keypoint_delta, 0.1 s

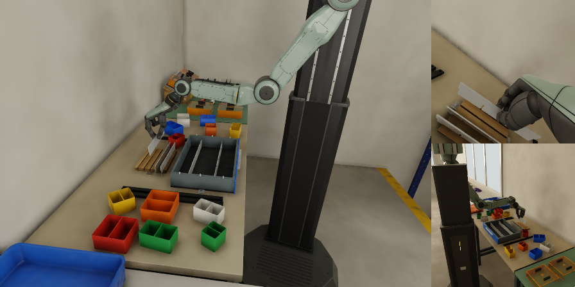R -246 520 1139, 0 100 0, -99 0 11, 0, tips 19 48 148, 31 64 150, 8 64 150, -14 51 68. Base. Camera 653, 2 43 90, 100 -4 0

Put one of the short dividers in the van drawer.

R506499498501500500501500499t501514495i498492497m499493497r500500500 B500500500
